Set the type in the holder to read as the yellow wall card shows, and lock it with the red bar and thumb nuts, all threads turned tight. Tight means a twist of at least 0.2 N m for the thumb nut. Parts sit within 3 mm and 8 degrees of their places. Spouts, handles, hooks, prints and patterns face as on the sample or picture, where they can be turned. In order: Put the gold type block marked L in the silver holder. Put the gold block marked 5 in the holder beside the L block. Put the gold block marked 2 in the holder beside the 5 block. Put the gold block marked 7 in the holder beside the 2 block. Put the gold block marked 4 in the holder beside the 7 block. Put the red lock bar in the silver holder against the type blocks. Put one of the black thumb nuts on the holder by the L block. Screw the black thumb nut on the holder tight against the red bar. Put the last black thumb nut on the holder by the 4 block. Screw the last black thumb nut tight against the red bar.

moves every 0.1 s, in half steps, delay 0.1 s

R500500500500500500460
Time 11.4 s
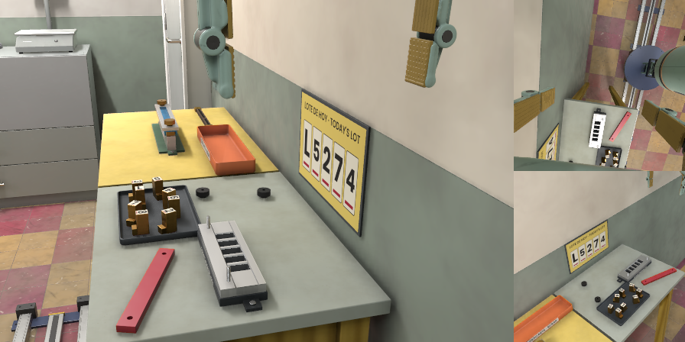C520 R515520366500600500404500473176e434358328

R495504509500498500460
R487510520500492500460
R476520541500484500460
R464530559500478500460
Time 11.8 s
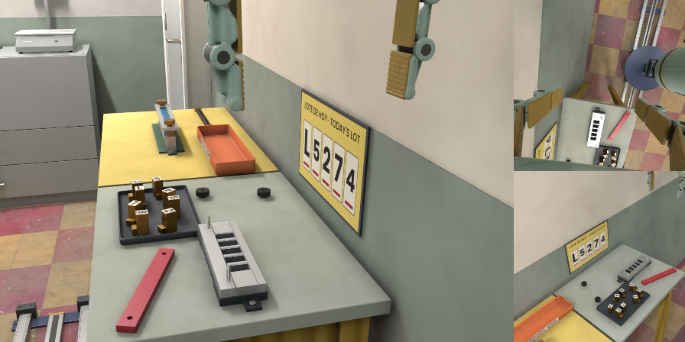C520 R512522370500600500405500468139e435358330

R456538577500472500460
R448542586501470501460
R447544590501468501460
R444546590504466501460
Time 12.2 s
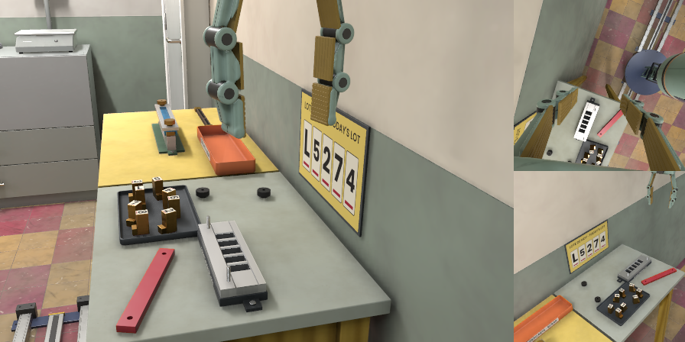C520 R502531387501600498414499449081e437360340

R446546591504466501460
R447546590506466503461
R446546591504466504500
R446546591504466504500
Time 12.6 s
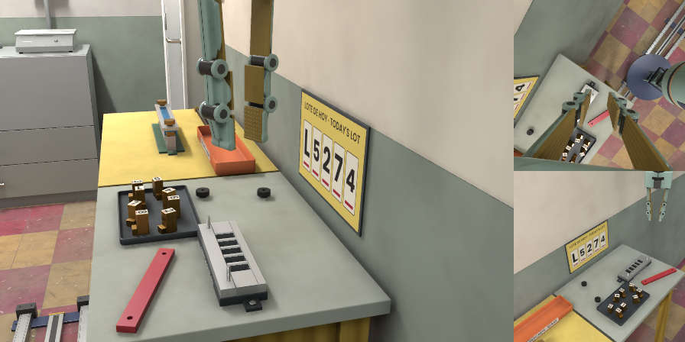C520 R491540405501600498429499430028e439364354

R446544591506468503500
R446544591506468503500
R447546590506466503500
R446546591503466503500
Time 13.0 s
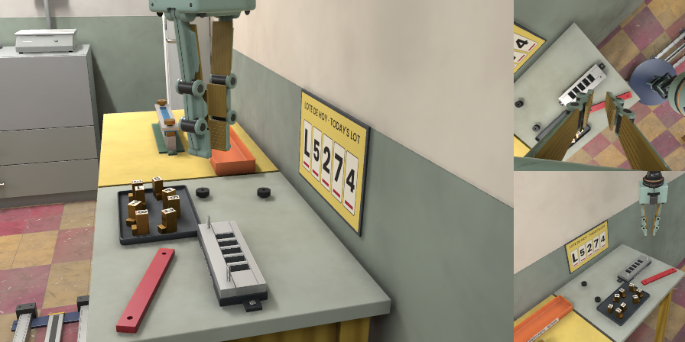C520 R480550424501600498447499415028e439369369

R447546593504466501500
R446544591506466503500
R447546590506466503500
R448544591504468504500
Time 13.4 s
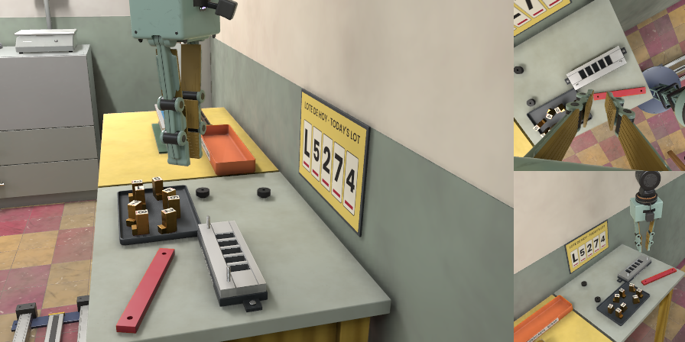C520 R470558440501600498467499406028e438375382

R446546594504468504500
R446546591504466501500
R446546591504466501500
R446546591506466503500
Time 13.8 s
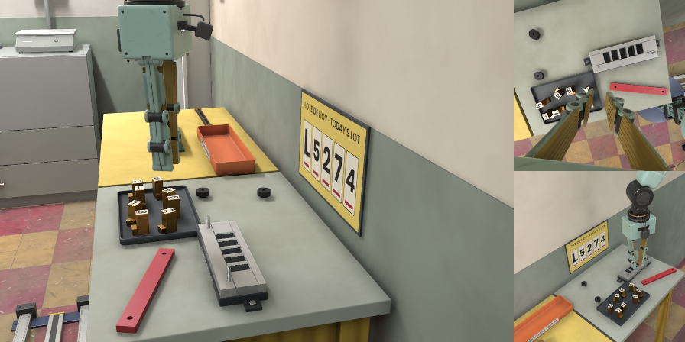C520 R458568461501600498493498400028e433386402

R448546591506468503500
R447546593504468501500
R450544587504468501500
R455540578503472503500
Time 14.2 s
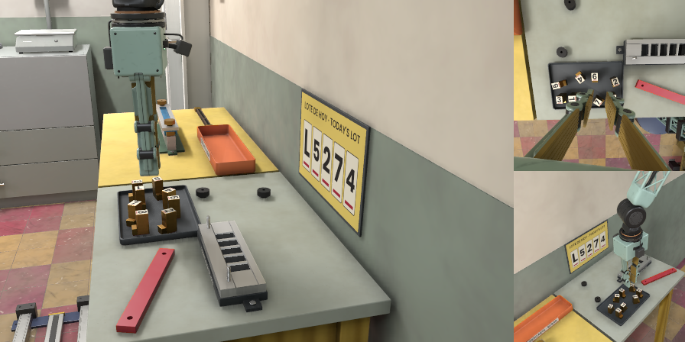C520 R447578480501600498516498401028e428396417

R467528559506478503500
R476520543506484503500
R488510522
hold
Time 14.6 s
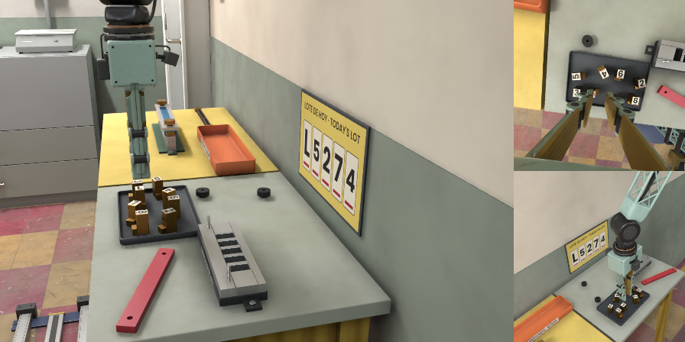C520 R441582489500600499528499404028e425401423

hold
hold
hold
R500512503
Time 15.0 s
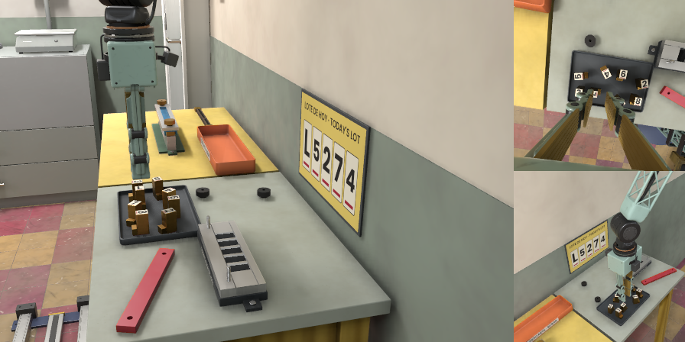C520 R441582489500600500528500404028e425401423

R500524503
R500536503500498500500
R500538500
R500532500
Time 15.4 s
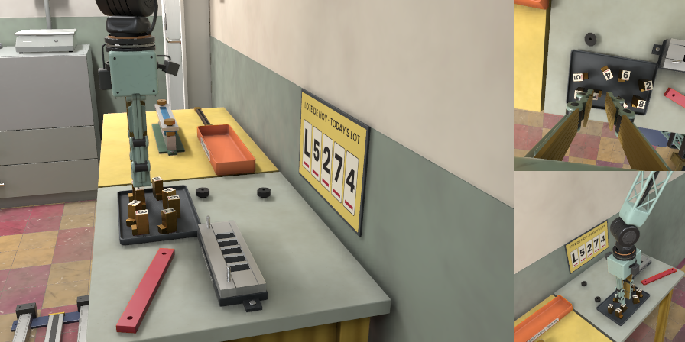C520 R441589489500600500528500404028e426405427

R500524500
hold
R500508497500500500490
hold
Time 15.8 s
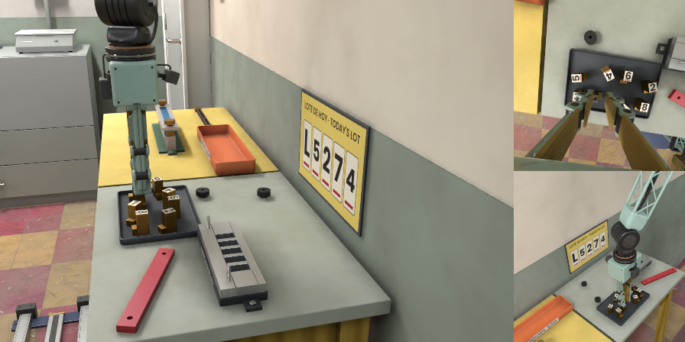C520 R441591490500600501528501404026e426406428

hold
R500508500
hold
hold
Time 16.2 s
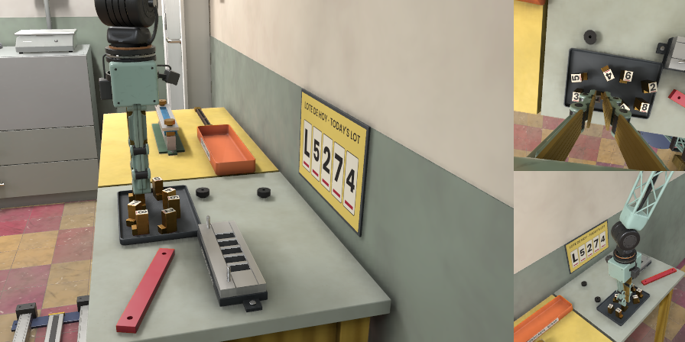C520 R441591489500600501528501404017e427406428

hold
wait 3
R500494500
R499484501499500499514
R493480507
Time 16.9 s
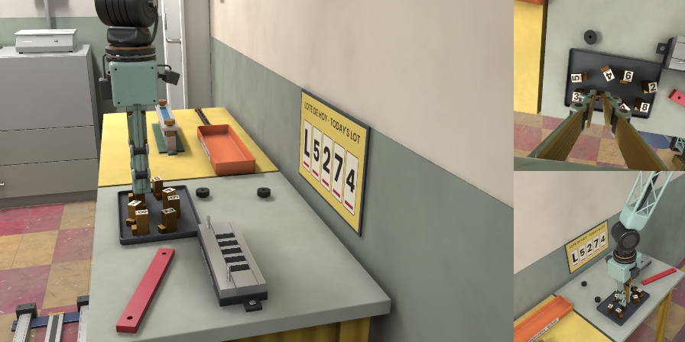C520 R441590489500600501528501404018e426406427

R489486512500500500500
R491494510
hold
hold
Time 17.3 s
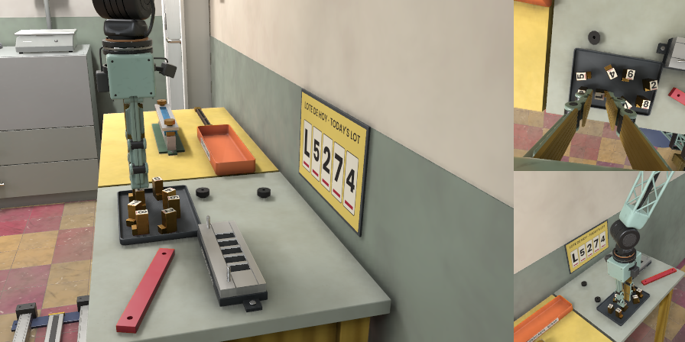C520 R440588491500600500528500404032e425405427

hold
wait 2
R500516500
R501530499
R501538499
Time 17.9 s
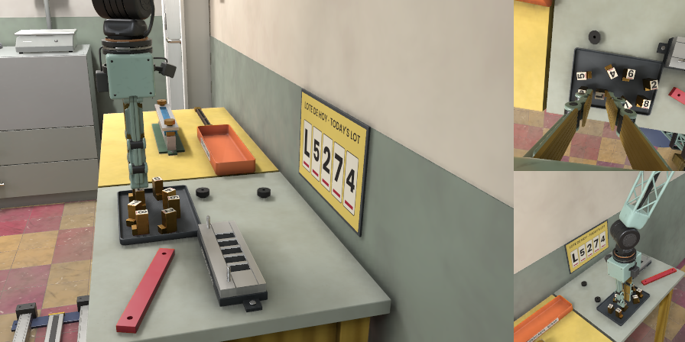C520 R440589491500600500528500404032e425407428

R501530499
R500518500
hold
R499504501500500500486
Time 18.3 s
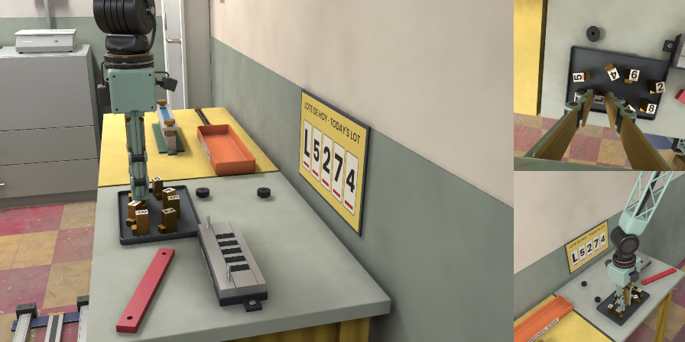C520 R440594491500600500528500404031e426409431

hold
hold
hold
hold
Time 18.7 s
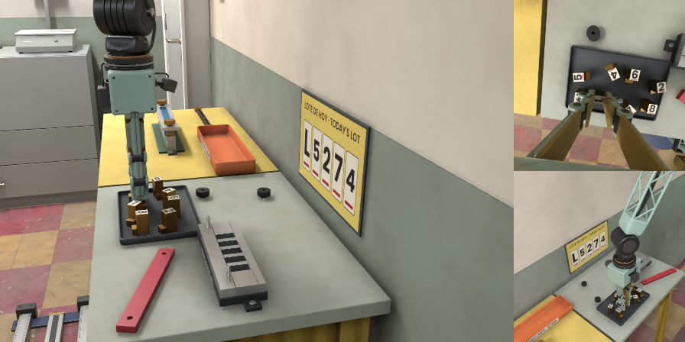C520 R440595491500600500528500404021e426410431

hold
R500500500500500500495
hold
hold
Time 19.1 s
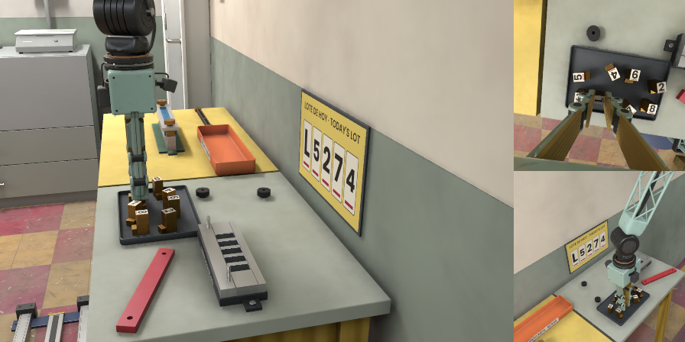C520 R440595491500600500528500404021e426410431

R500484500
R500466500
R501438499
R504424496500506500500
R525430479499526501500
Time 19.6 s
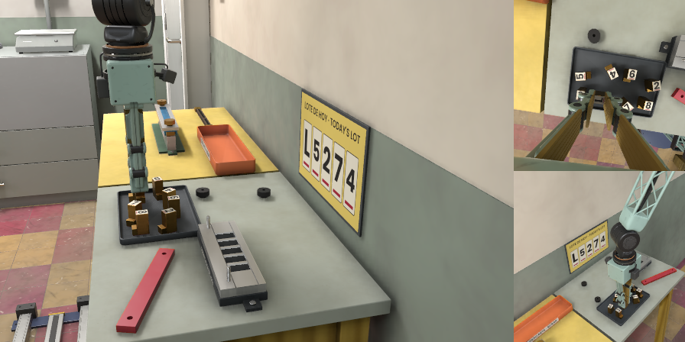C520 R440587491500600501528501404021e425403425

R548452460499548501500
R567478445499562501500
R572492436497568500500
R575498436499572499500
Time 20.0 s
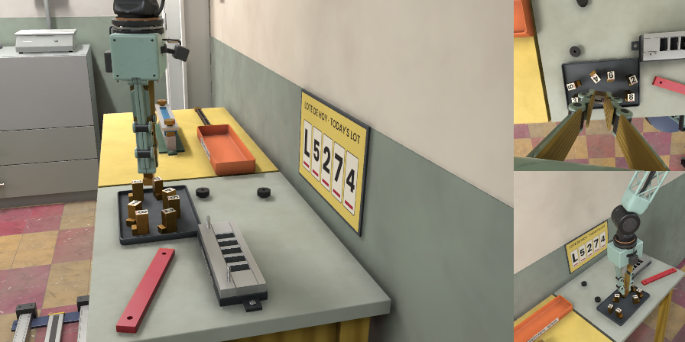C520 R450578482499600501493501400021e432396416

R575500436497572497500
R575498436497572497500
R572500436496572499500
R574498435497572500500
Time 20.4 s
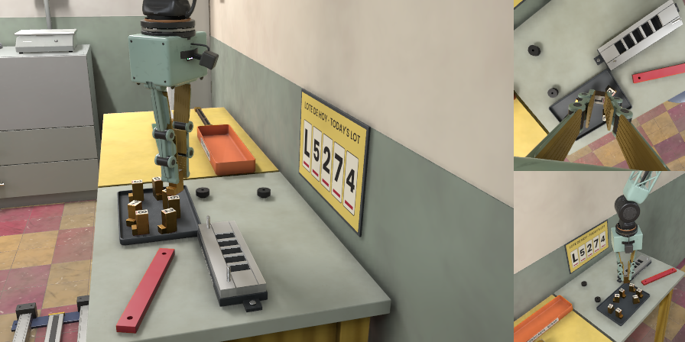C520 R465578469499600501444501417021e442394409

R575500436499572499500
R575500436497572497500
R570504439496568499500
R552526455496550499500
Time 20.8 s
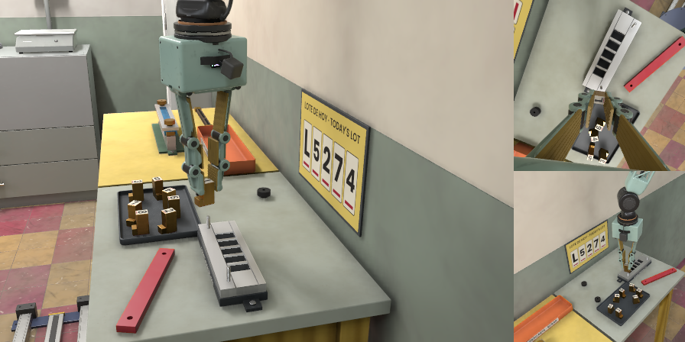C520 R481578456499600501410500456021e452392402

R532546475497530497500
R512550490497514497500
R504534496
R500518500
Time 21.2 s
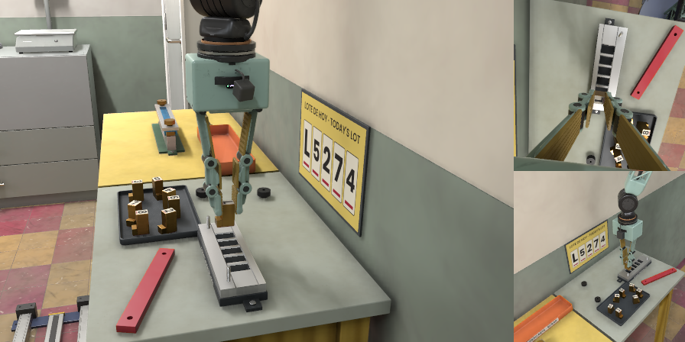C520 R487586451499600500403499475021e458397405

hold
hold
hold
hold
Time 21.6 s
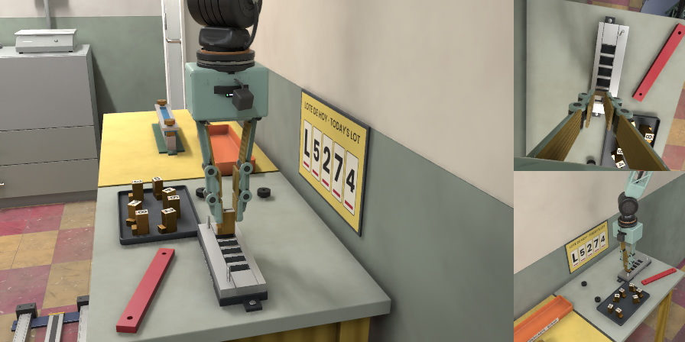C520 R487588451500600500403500475021e458398406

R499504499
R500508497
R500510497
R500510497
R501512499
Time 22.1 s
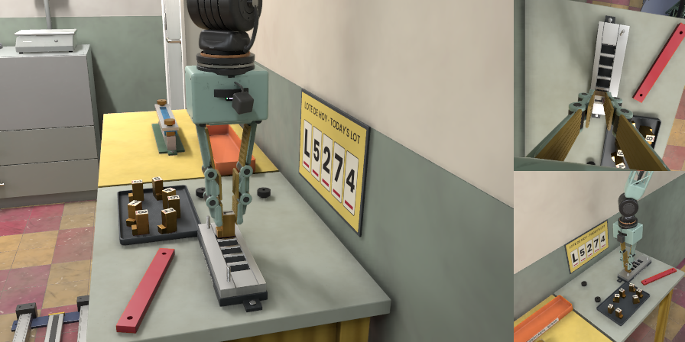C520 R487589450500600500403500475021e459399406

R500512500
R500510500
R500508500501500499500
R501504499
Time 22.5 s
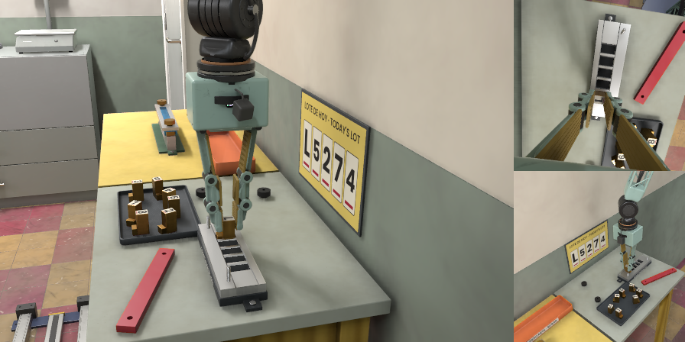C520 R487592450500600500403500475021e460401408

R501500499
hold
hold
R503500500500500500511
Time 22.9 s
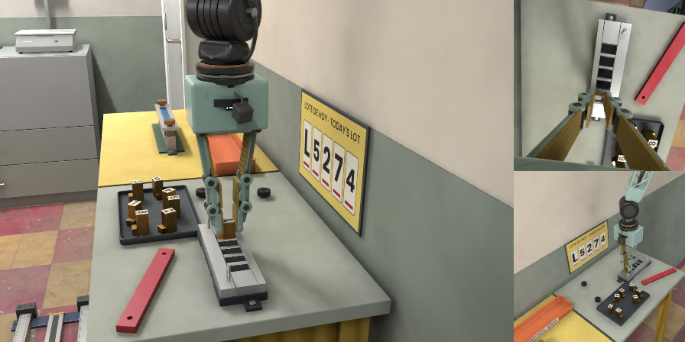C520 R487592450500600500403500475021e460401408

hold
hold
hold
hold
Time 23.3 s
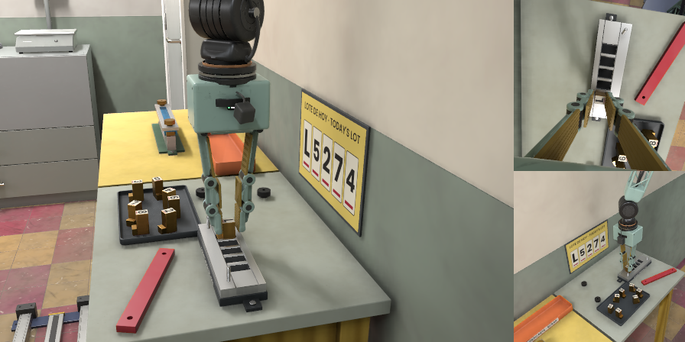C520 R487592450499600500403499475032e460401408

hold
hold
hold
R499482499
R497464503500502500500
